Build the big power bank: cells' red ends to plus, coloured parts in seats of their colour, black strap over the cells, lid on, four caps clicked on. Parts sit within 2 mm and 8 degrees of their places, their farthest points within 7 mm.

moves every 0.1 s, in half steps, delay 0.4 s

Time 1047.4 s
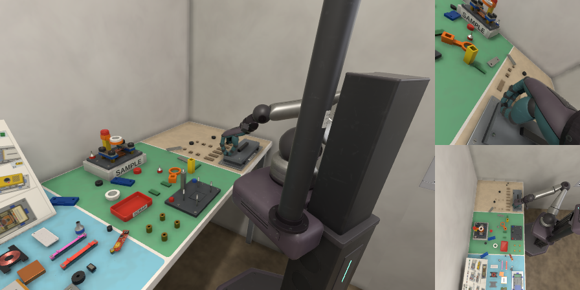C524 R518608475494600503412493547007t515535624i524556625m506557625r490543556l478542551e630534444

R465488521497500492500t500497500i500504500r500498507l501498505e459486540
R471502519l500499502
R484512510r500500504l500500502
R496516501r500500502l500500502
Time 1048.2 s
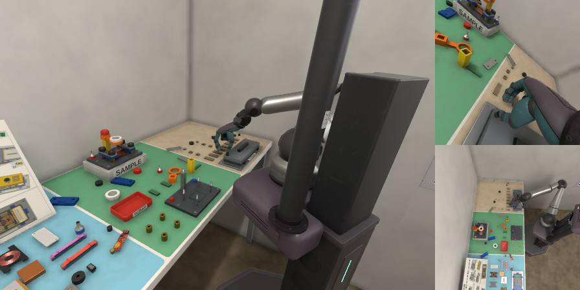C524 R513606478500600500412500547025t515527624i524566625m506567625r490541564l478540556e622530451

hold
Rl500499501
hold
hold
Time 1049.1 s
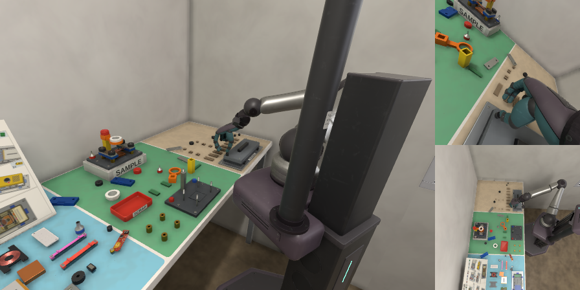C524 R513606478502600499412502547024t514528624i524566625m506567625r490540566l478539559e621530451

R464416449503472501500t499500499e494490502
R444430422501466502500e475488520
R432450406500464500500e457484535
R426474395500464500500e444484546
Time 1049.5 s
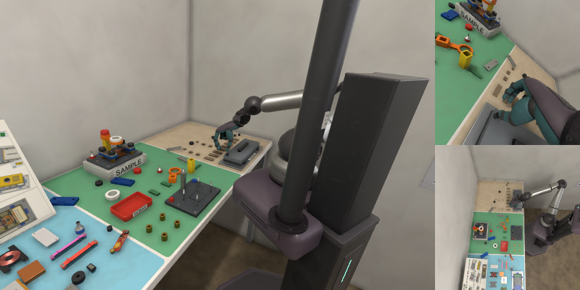C524 R513601477501600499410501544024t516527626i524566625m506567625r490540566l478539559e623529449

R424488391500464500500e429484551
R422496390500464500500e417482553
R422498390498464501500e407482553
R422500390500464500500e396482553
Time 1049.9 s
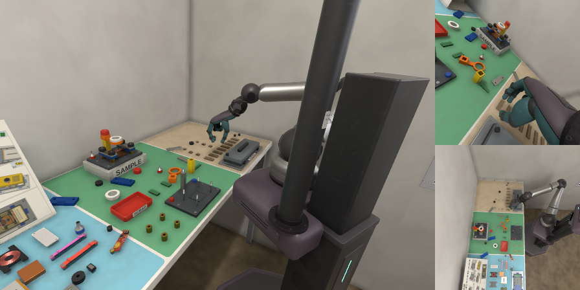C524 R503589464500600500403500525024t515528625i524566625m506567625r490540566l478539559e616527454

R422500390498464501500
R422500392500464500500
R424500391500464500500
R424500391501464502500e369492526
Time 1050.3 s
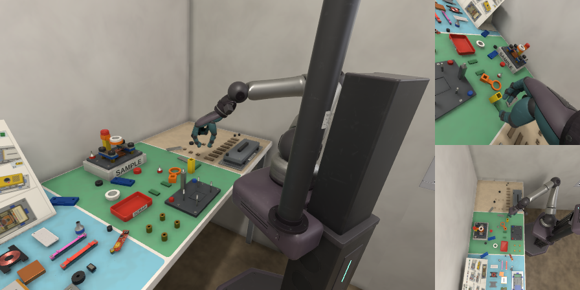C524 R489588445501600500400501503024t515527625i524566625m506567625r490540566l478539559e600523464

R424498389499464503500e365500521
R422498392499464503500e360506513
R424498389498464501500e358508503
R424500391500464500500e357514494
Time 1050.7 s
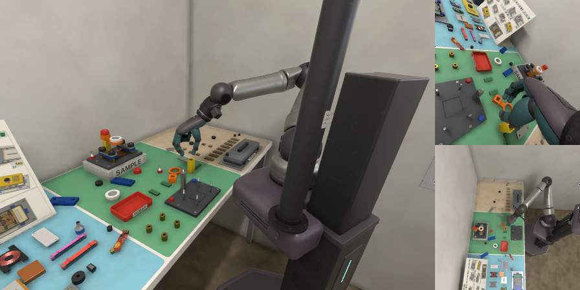C524 R475589426501600500402501481024t515527625i524566625m506567625r490540566l478539559e577520470

R424500391500466500500e359520487
R424500391501466502500e360524477
R424500391499464503500e362530467
R424508391499464503500e367538461
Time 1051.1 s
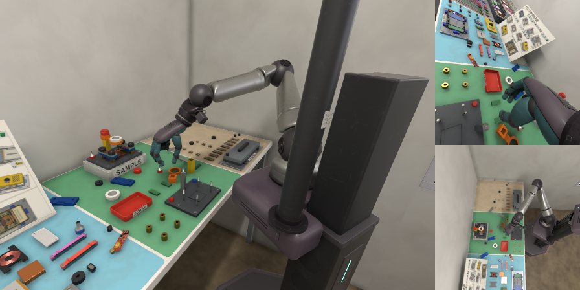C524 R461588407501600500409501460024t515527625i524566625m506567625r490540566l478539559e552521471

R428520394498464501500e371550455
R435544402500464500500e382562456
R444568416500464500500e394572455
R458586438501468502500e417580466
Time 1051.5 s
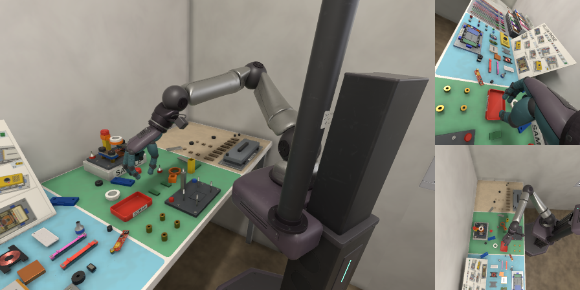C524 R447589388500600500420500441024t515527625i524566625m506567625r490540566l478539559e527526466

R475590460499472503500
R489578481499478503500
R497558491499484503500
R499532498501490502500
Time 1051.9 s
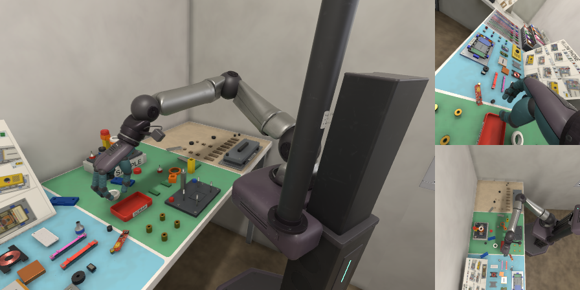C524 R435597371501600500435501424024t515527625i524566625m506567625r490540566l478539559e508538458

R501512497
hold
hold
hold
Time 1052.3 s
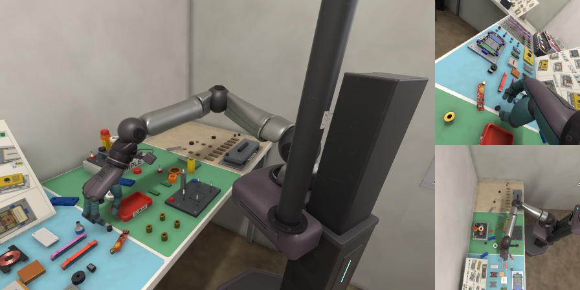C524 R432611367500600500445500416024t515527625i524566625m506567625r490540566l478539559e503547457

hold
hold
R504498501
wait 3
R503512501
R503526501
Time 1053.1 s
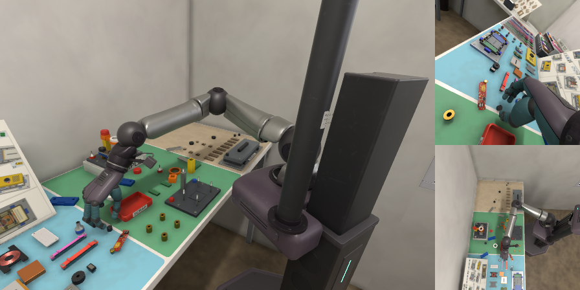C524 R432612367500600500446500416024t515527625i524566625m506567625r490540566l478539559e503547457

R503534501e497528503
R502530499e496524501
R502518499e495514498
R502508499
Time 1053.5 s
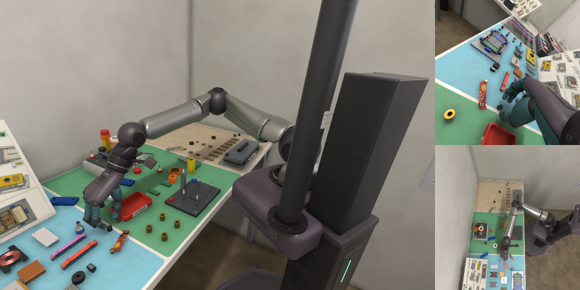C524 R432614368500600500446500416024t515527625i524566625m506567625r490540566l478539559e503548457

hold
hold
hold
Rt500506500i500496500m500495500
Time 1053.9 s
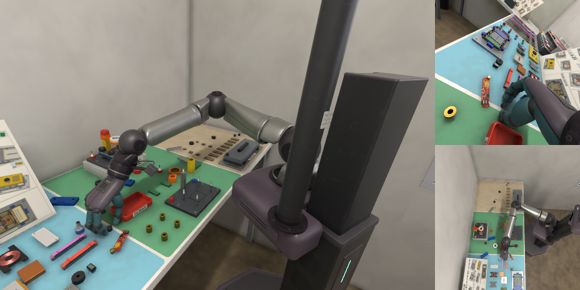C524 R432618368500600500446500416024t515527625i524566625m506567625r490540566l478539559e503551457

hold
Rt500505500i500496500m500495500
Rt500505500i500496500m500495500
Rt500505500i500496500m500495500
Rt500505500i500496500m500495500
Rt500501499i500495500m500499499
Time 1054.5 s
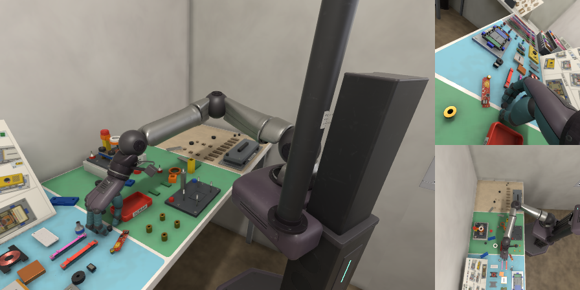C524 R432618368500600500446500416015t515532625i524563625m506562625r490540566l478539559e503551457

Rt500503499i499500500m500498499
Rt500508497i499499499m500497498r500500499
Rt501512496i499498498m500495498r500500497l501501498
Rt501510497
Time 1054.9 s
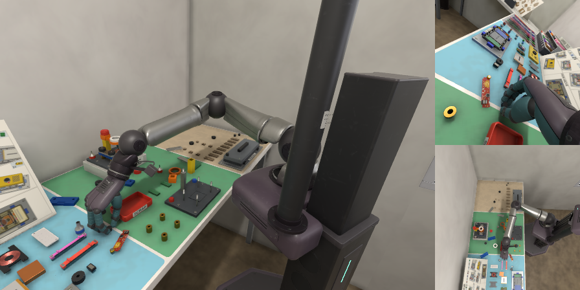C524 R432618368500600500446500416008t515536625i524559625m506558626r490540566l478539559e503551457

Rt500508498i499496499r500500497l501501497
R502488499499502498500i499495499r500500497
R503472501499504498500t500508498l500500498
R505446509500508500500t500509497r500500497l500500498
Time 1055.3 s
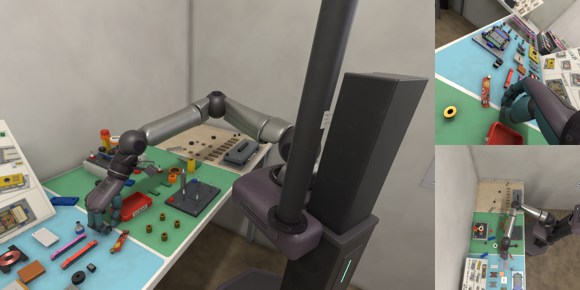C524 R432618368500600500446500416006t515538624i524559625m507558625r490540564l479539558e503551457

R509422524500512500500l500500498e529454515
R518412549501518502500t500510497m499495498r500501497l500501498e549448529
R527418580500522500500r500501497l500501498
R538436603500524500500l500501498
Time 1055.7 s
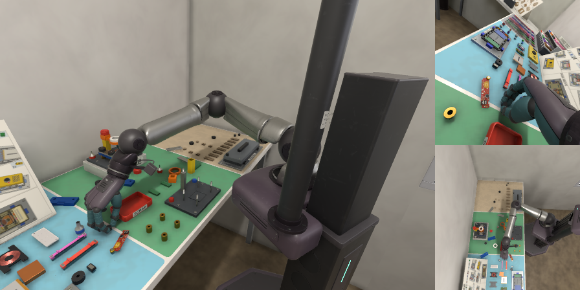C524 R432615368501600500445500417006t515537625i524559625m507557625r490540561l479540555e504548457

R547456617500524500500i499495498r500501498l500501498e604472558
R553476621500524500500t500511496i499494498m500494498e612486557
R559488621500524500500r500501499e617494553
R565496621500524500500r500501499e623496547
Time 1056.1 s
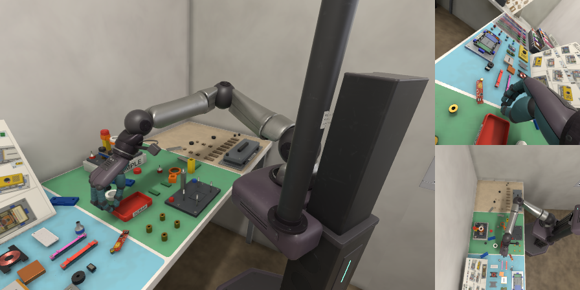C524 R435601378500600500436500423006t515538624i524559625m506557625r490541558l478541553e515539464

R571498619500522500500e627500539
R574500616500522500500e630500529
R579500612499524498500e631504521
R584498608501524497500e636502512
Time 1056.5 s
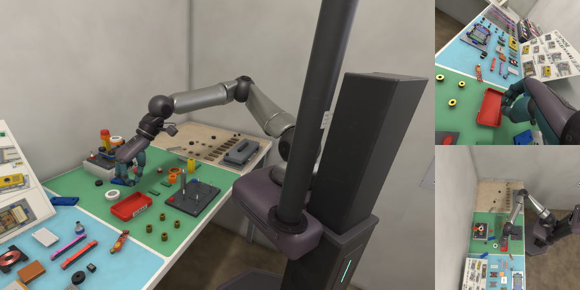C524 R444597399500600500425500434005t515538624i524559625m506557626r490542556l478542551e536537474

R591498605502524499500e639504501
R596498599502524499500e642510493
R601500595500524500500
R605500590499522498500
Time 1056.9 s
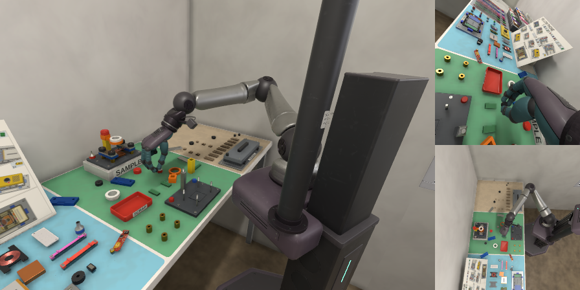C524 R457597420500600499416499445005t515538624i524559625m506557626r490543556l478542551e560537479

R610500586500522500500e643516459
R612498579500524500500e637520448
R616500573502524499500e637524437
R619500570501524497500e631524427
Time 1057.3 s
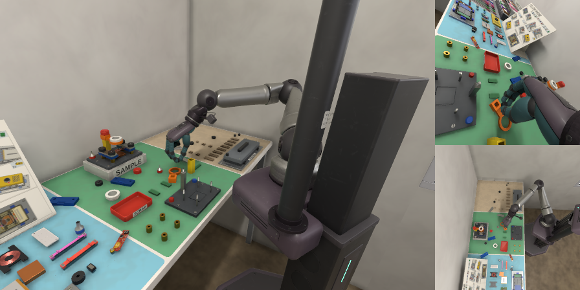C524 R474597438500600500409500458005t515538624i524559625m506557626r490543556l478542551e586539476

R621500564499524498500e625524416
R623502557499524498500e618528408
R625504552500524500500e610532398
R621514545502522499500e597534397
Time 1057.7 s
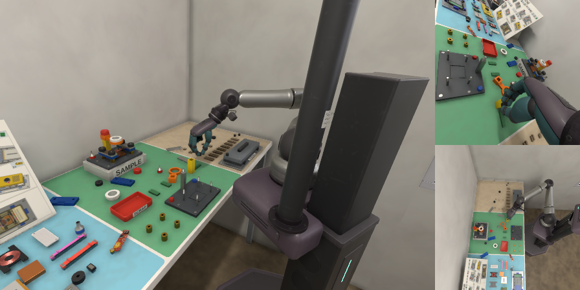C524 R494597452499600500404499472005t515538624i524559625m506557626r490543556l478542551e611543465

R612524538500520500500e581534400
R589534527499518498500e560528419
R557538517499514498500e538522446
R531532508e518514472
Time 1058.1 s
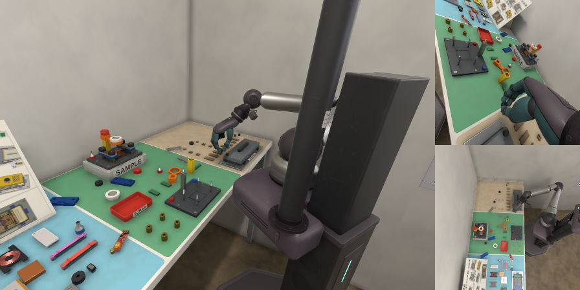C524 R516597463499600500401499486005t515538624i524559625m506557626r490543556l478542551e631549448

Re509506488
hold
hold
hold
